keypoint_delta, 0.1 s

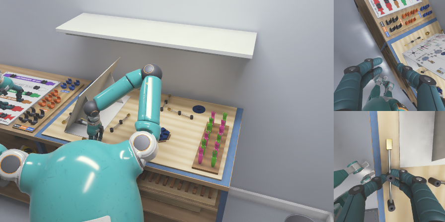R -353 939 985, -12 98 15, 32 -10 94, 6, tips 0 -13 144, 12 10 146, -12 10 146. L -636 648 919, -8 91 40, 75 -20 62, 30, tips 0 24 146, 12 -23 147, -12 -23 147. Base. Camera 975, 0 60 80, 100 0 0

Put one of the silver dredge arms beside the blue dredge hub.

R507479504502499504497500494t500520489i500483492m500482491 L500500500504499503497501497t500500500i500500500m500500500 B500500500
